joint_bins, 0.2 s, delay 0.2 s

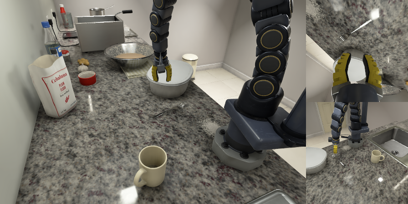R joints 44 8 -13 31 23 11 51, 233 -244 170, -13 -15 -98, 97 -24 -9, 31. Camera 343 365 484, -10 -81 -58, -99 11 2

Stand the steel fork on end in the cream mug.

129 133 123 129 151 125 163 87
